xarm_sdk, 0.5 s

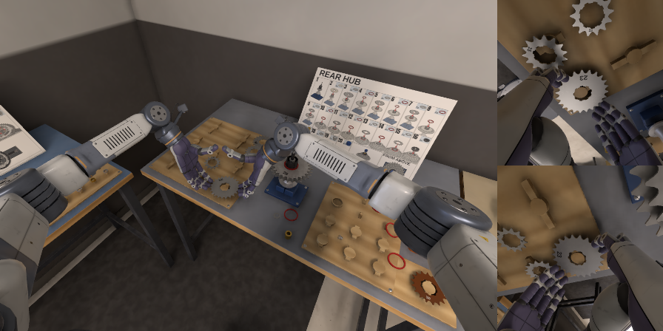R 573 181 100, -16 96 -23, 3 -22 -97, 96, tips 15 -36 107, 21 131 106, 3 133 107, -12 131 104, -30 124 84. L 574 222 99, -15 -96 -22, -3 -22 97, 96, tips 15 36 107, 21 -131 106, 3 -133 106, -12 -131 105, -31 -125 84. Base. Head 13 45. Camera 130 18 596, 68 16 -71, 23 -97 0
right.set_servo_cartesian([573.0, 181.2, 100.2, -103.0, 0.5, 9.2])
right.set_gripper_position(850)
right.move_thumb(14.8, -35.9, 106.6)
right.move_index(20.9, 131.4, 105.9)
right.move_middle(3.2, 133.0, 106.7)
right.move_ring(-12.4, 131.0, 104.0)
right.move_little(-30.4, 124.3, 84.3)
left.set_servo_cartesian([573.9, 221.7, 98.9, 103.0, 0.5, -8.6])
left.set_gripper_position(850)
left.move_thumb(14.7, 36.1, 106.7)
left.move_index(21.3, -131.4, 105.9)
left.move_middle(3.5, -133.4, 106.4)
left.move_ring(-12.5, -130.7, 104.7)
left.move_little(-30.8, -124.8, 83.5)
base.move(0.0, 0.0, 0.0)
head.move(13.1, 45.4)

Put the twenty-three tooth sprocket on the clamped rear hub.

right.set_servo_cartesian([571.9, 183.7, 136.1, -102.0, 0.2, 9.2])
right.move_thumb(14.9, -36.0, 106.6)
right.move_index(21.0, 127.0, 109.0)
right.move_middle(5.2, 127.4, 109.7)
right.move_ring(-12.4, 131.0, 103.9)
right.move_little(-30.4, 125.3, 82.9)
left.set_servo_cartesian([573.5, 218.1, 135.5, 102.0, 0.3, -8.7])
left.move_thumb(14.2, 36.1, 106.3)
left.move_index(21.3, -128.1, 108.1)
left.move_middle(5.1, -126.8, 109.9)
left.move_ring(-12.3, -131.3, 104.5)
left.move_little(-30.8, -124.9, 83.4)
base.move(-0.2, 0.0, 0.0)
